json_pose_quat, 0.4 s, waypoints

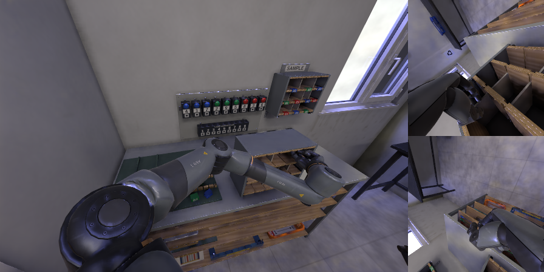R 676 -269 175, 86 49 12, 24 -19 -95, 0, tips 40 65 102, 25 42 66, 6 39 69, -13 38 61. L 754 85 238, 55 82 -14, -79 56 25, 13, tips 17 -32 123, 25 -61 124, 6 -62 125, -13 -41 67. Base. Head 44 33. Camera 114 61 650, 61 58 -54, 69 -72 0
{"right": {"position": [0.676, -0.269, 0.175], "rotation": [0.584, -0.617, 0.248, -0.465], "gripper": 0.000, "thumb": [0.040, 0.065, 0.102], "index": [0.025, 0.042, 0.066], "middle": [0.006, 0.039, 0.069], "ring": [-0.013, 0.038, 0.061]}, "left": {"position": [0.754, 0.085, 0.238], "rotation": [0.534, -0.268, 0.705, 0.382], "gripper": 0.013, "thumb": [0.017, -0.032, 0.123], "index": [0.025, -0.061, 0.124], "middle": [0.006, -0.062, 0.125], "ring": [-0.013, -0.041, 0.067]}, "base": [0.000, 0.000, 0.000], "head": [0.763, 0.575]}

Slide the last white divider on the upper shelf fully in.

{"right": {"position": [0.690, -0.271, 0.177], "rotation": [0.592, -0.579, 0.317, -0.462], "thumb": [0.037, 0.064, 0.102], "index": [0.025, 0.042, 0.064], "middle": [0.006, 0.040, 0.065], "ring": [-0.013, 0.037, 0.060]}, "left": {"position": [0.741, 0.067, 0.238], "rotation": [0.533, -0.269, 0.705, 0.382], "index": [0.024, -0.061, 0.124], "middle": [0.006, -0.061, 0.125], "ring": [-0.013, -0.041, 0.066]}, "base": [0.000, 0.000, 0.001]}
